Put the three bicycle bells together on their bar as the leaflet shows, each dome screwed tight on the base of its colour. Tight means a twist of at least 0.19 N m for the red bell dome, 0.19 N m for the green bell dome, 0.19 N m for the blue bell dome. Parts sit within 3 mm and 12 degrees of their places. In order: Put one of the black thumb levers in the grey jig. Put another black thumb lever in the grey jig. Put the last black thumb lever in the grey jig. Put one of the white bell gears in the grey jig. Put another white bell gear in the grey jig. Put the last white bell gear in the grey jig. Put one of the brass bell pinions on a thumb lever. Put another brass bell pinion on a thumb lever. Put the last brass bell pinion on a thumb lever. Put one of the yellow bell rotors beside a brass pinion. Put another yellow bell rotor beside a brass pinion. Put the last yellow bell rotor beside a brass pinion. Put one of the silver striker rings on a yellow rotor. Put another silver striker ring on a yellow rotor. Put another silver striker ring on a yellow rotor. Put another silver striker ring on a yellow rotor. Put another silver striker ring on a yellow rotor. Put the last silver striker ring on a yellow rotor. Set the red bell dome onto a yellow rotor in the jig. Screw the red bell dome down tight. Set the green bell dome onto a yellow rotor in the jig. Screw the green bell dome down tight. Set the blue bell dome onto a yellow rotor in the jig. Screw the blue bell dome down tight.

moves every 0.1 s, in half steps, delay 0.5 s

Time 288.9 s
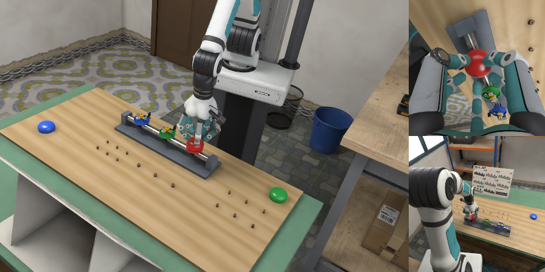C536 R514673488500600500403500524048t500468646i530490646m520525645r483526646l471491645e539544562

R554498473500404500500
R555498475500404500500
R555500475500402500500
R554498473499402499500
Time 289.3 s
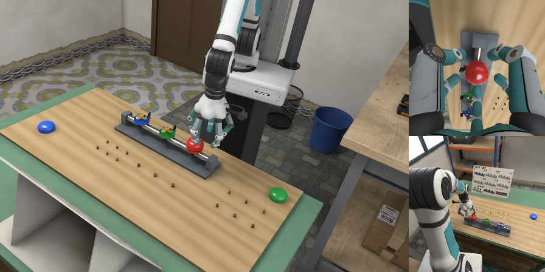C536 R524671483499600500406499467071t500456647i541487647m525534646r475535647l459487647e542544560

R554498473501404499500
R554498473500404500500
R554498473499402499500
R553498475499402499500
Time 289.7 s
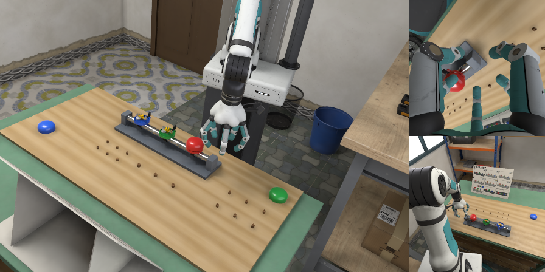C536 R536671477499600500451500413074t500455646i543486647m526536646r474536647l457487646e545545556

R554498473500404500500
R555498475500404500500
R555498475500404500500
R554498473499402499500
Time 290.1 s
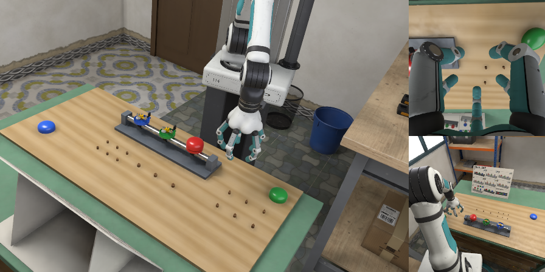C536 R548671471499600500521500402074t500455646i543486647m526537646r474536647l457487646e548547552

R554500473499402499500
R553506475500404500500
R553522475500406500500
R551538476500408500500
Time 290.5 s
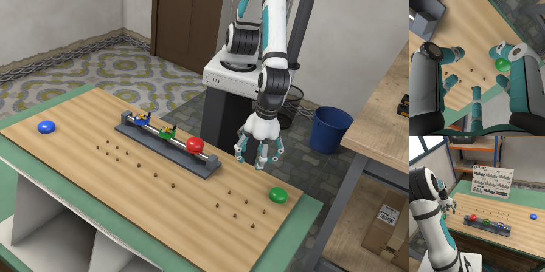C536 R560671464499600500580500440074t500455646i543486647m526537646r474536647l457487646e552550547

R543552480499422499500
R535558483499438499500
R522546490499456499500
R514528497499474499500
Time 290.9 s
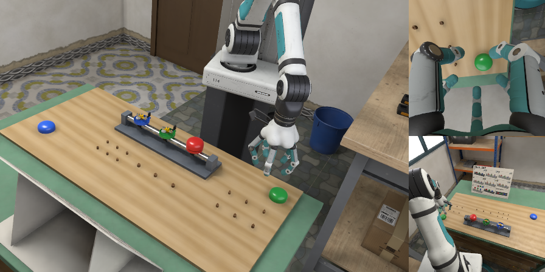C536 R571673458499600500600501508074t500455646i543486647m526537646r474536647l457487646e557554541

R506510500499488499500
hold
hold
hold
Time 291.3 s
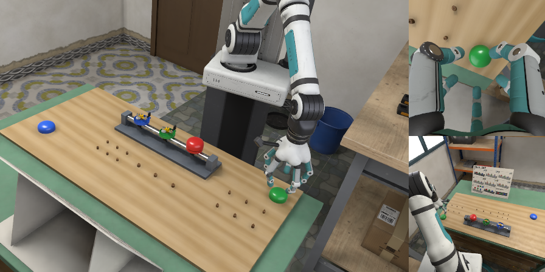C536 R580684454500600500581500558074t500455646i543486647m526537646r474536647l457487646e561560532

R496502504500500500500
R495506509
R492512515
R492516517
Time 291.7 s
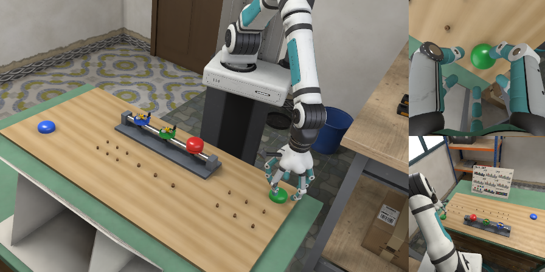C536 R582687453500600500576500565074t500455646i543486647m526537646r474536647l457487646e562561532

R492524515
R493528510
R496528507
R499522504
R500512503
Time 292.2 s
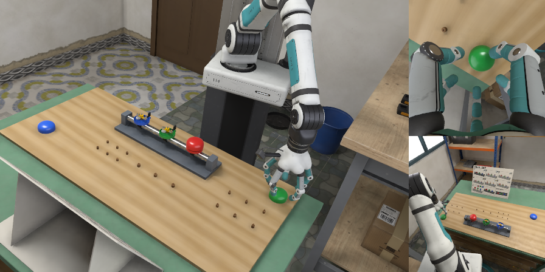C536 R581689455500600500576500565074t500455646i543486647m526537646r474536647l457487646e562561532

R499506501
hold
R499500501
hold
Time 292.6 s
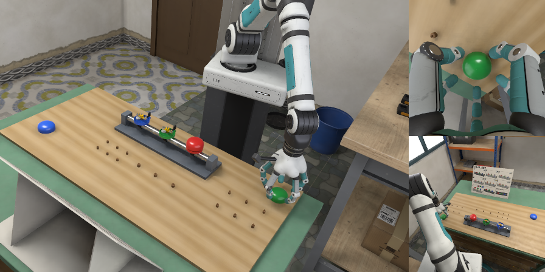C536 R580695457500600500576500565074t500455646i543486647m526537646r474536647l457487646e562563529

hold
R500498503500498500500t500501500i499501500m499499500r501498500l501500500
Rt500505500i495502500m497496500r503495500l505501500
Rt500508500i492503500m495493500r505493500l508502500
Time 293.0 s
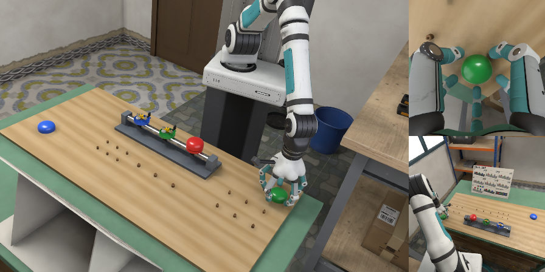C536 R580697456500600500576500565074t500455646i543486647m526537646r474536647l457487646e562564529

Rt500510500i490503500m494492500r506491500l510503500
Rt500511500i489503500m494491500r505494500l511503500
Rt500505500i495501500m497496500r504496500l504501500
Rt500499500i500500499m497496500r501500500
Rt500504498i494502498m497496498r504495498l505502498
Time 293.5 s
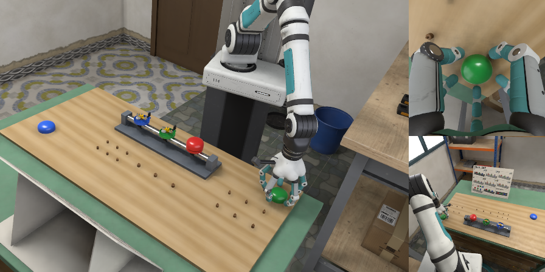C536 R580697457500600500575500566068t500458646i540487647m525534646r475533647l460487646e562564529

R499498501t500509497i487504496m493491496r508489495l512504496
Rt500514495i481506493m490486493r511484492l518506493
Rt500514495i481506492m490485492r511483491l519506492
Rm490485492
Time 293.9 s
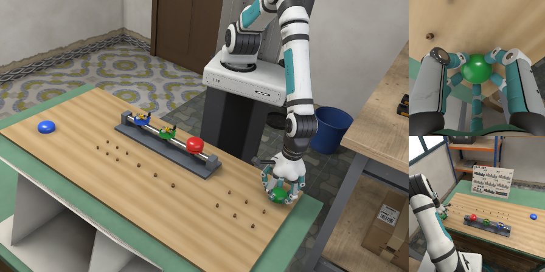C536 R580697457500600500575500566052t500466647i533489647m520527647r480528647l467489647e562564529

hold
Rr511484492
R497496503
R497486503
R493474505
R482450511
R467428519
R445416531
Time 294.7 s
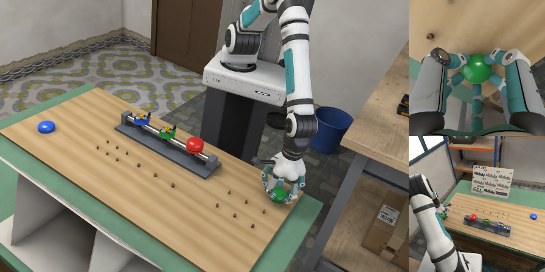C536 R580697456500600500575500566048t500468646i531490646m518526646r481526646l469490646e562564529

R424416542
R407430551
R396448554
R391472557
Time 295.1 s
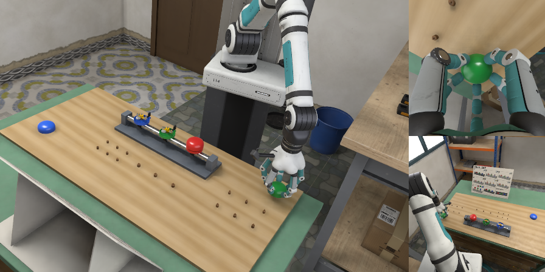C536 R576687458500600500575500566048t500468646i531490646m518526646r481526646l469490646e559558535

R389488559
R389498559
R389500559
R388500560
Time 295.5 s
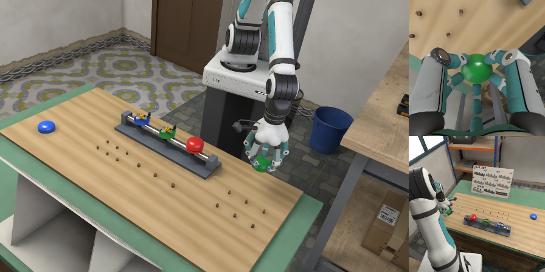C536 R558673468501600499575500566048t500468646i531490646m518526646r481526646l469490646e551548550

R388498560
R389498559
R389500559
R391500557
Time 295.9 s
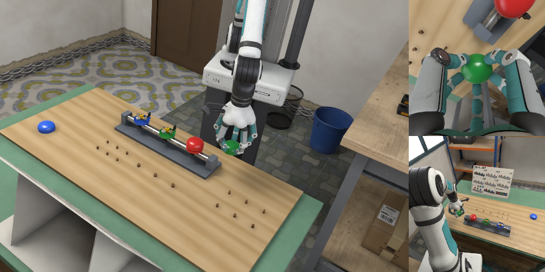C536 R534671481501600500575500566048t500468646i531490646m518526646r481526646l469490646e544544559

R395500556
R410504548m491485493r510484492
R428506537
R450508525
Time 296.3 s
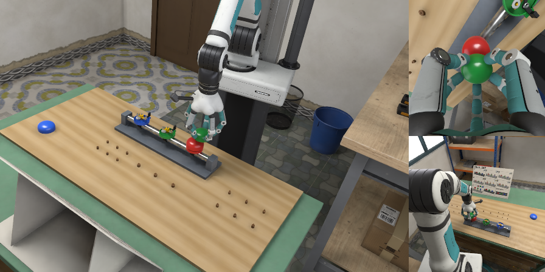C536 R511671493501600500575500566048t500468646i531490646m518526646r481526646l469490646e539543566

R470506516
R486504509
hold
hold
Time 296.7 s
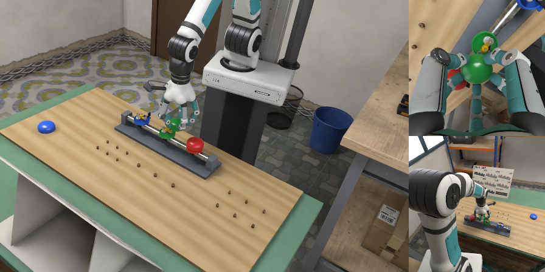C536 R492672503501600500575500566048t500468646i531490646m519526646r481526646l469490646e534543568

hold
R499504501
R500510500
R500516500
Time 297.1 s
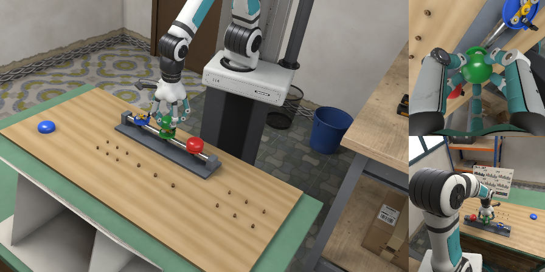C536 R488673505500600500575500566048t500468646i531490646m519526646r481526646l469490646e533543567

R500518500
R499518501
R500514503
R500508503
R499504501
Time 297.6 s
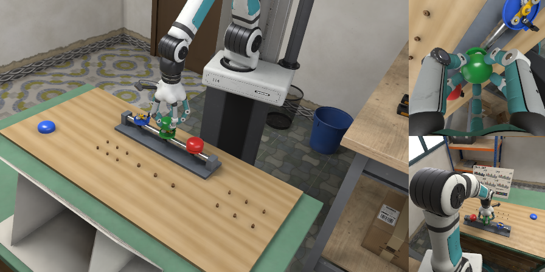C536 R488675505500600500575500566048t500468646i531490646m519526646r481526646l469490646e532544566

R499502501
R497500503r509483493l517507492
hold
R499500501
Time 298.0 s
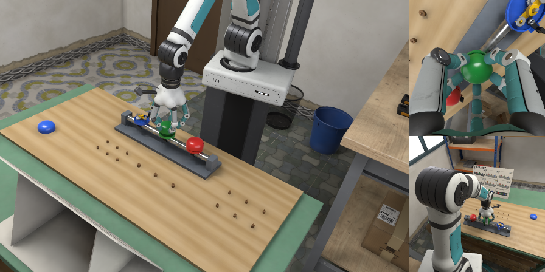C536 R488679505500600500575500566048t500468646i531490646m519526646r481526646l469490646e530545564

R500500500
hold
R500498500
R501498501
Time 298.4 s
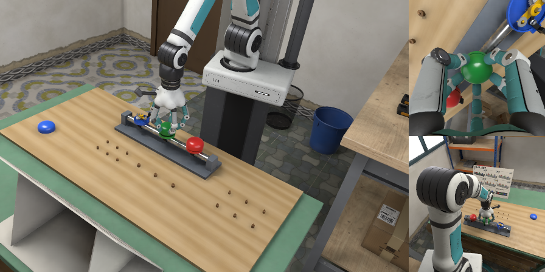C536 R488679505500600500575500566048t500468646i531490646m518526646r480526647l469490646e530545564

hold
R502500504
hold
R499500504
hold
R499502501
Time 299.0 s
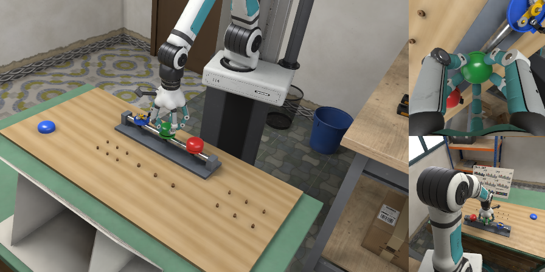C536 R488679505500600500575500566048t500468646i531490646m518526646r480526647l469490646e530545563

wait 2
R499502501500524500500
R499502501500550500500
R499502501500576500500i482505492r510483491
R499502501500596500500
R499502501500606500500
R499502501500608500500
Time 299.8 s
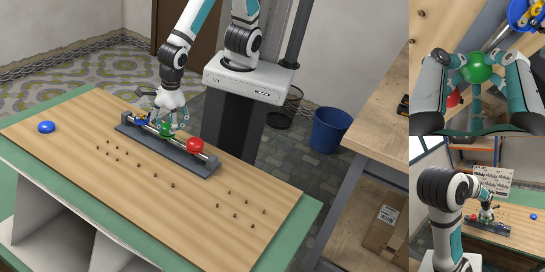C536 R488680505500600500577500564048t500468646i530490646m518526646r480526647l469490646e530545563

R499502501500608500500
R499502501500606500500
R499502501500606500500
R499500501500608500500
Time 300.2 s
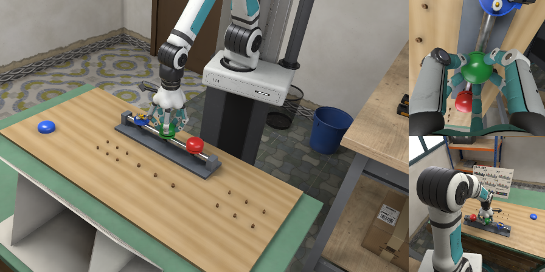C536 R488680505500600500599500511048t500469646i530490646m518526646r481526647l469490646e530545563

R499500501500608500500
R499502501500608500500
R499502501500608500500
R499500501500608500500
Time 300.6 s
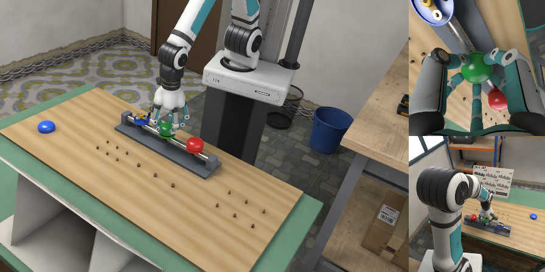C536 R488680505500600500578500438048t500469646i530490646m519526646r481526647l469490646e530545563

R499500501499606501500
R499500501499606501500
R499500501500608500500
R497500503500608500500i483507493r508483492l518505493
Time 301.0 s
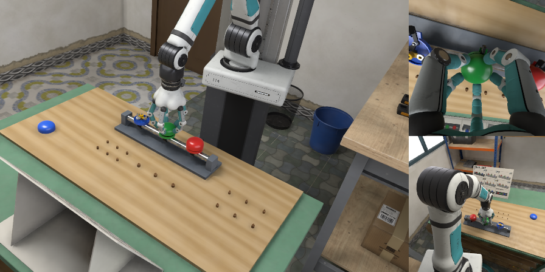C536 R488680505500600500511500401048t500468646i531489646m519526646r481526647l469490646e530545563

R497500503500606500500
R499500501500606500500
R499500501500606500500
R500500503499606501500
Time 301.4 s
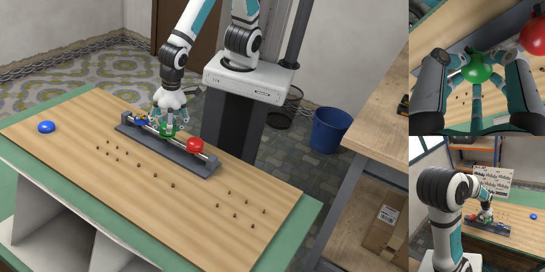C536 R488680505500600500437500422048t500468646i531489646m519525646r481526647l469490646e530545563

R500500503499606501500
R500500503500606500500
R499500501501606499500
R499500501500606500500i482506492r509483492l518507492
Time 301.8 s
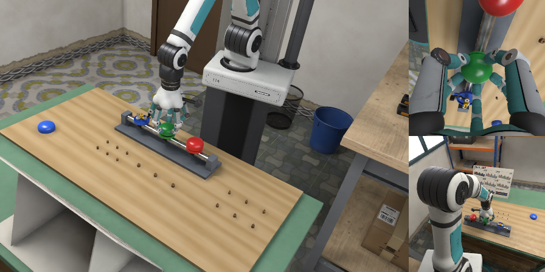C536 R488680505501600500400501490048t500468646i531490646m519526646r481526647l469489646e530545563

R500500503501606501500
R500500503500606500500
R500500503500606500500
R500500503500602500500
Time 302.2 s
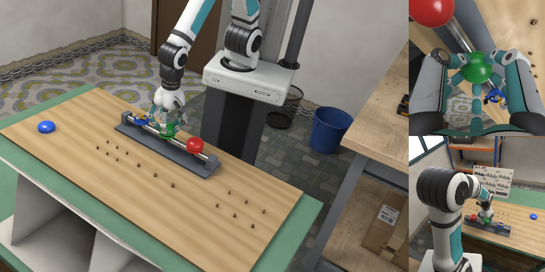C536 R488680505500600500423500563048t500468646i531490646m519526646r481526647l469489646e530545563

R499500501500584500500
R499500501500562500500
R499500501500532500500
R499500501500510500500
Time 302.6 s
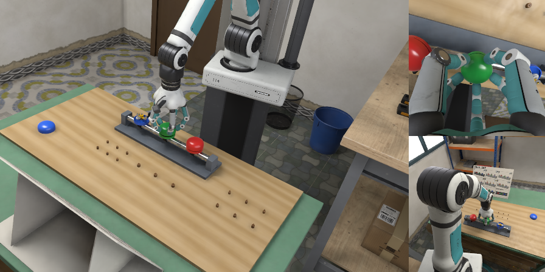C536 R488680505500600500490500599048t500468646i531490646m518526646r481526647l469490646e530545563

hold
hold
R499500501501498499500t500507498i491503497m495492497r505491497l509503497
R499500501501496499500t500499500i499500500m500499500r500499500l501500500
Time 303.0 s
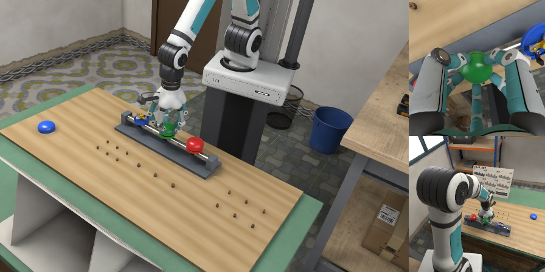C536 R488680505500600500544500590048t500468646i531490646m518526646r480526647l469490646e530545563

R500500503500492500500i501500500m501500500r500501500l499500500
R500502503500486500500m501500500
R500502503500472500500t500499500i501500500m501500500r500500499l500500499
R499500501500456500500i501499500m501501500r500501500l499500500
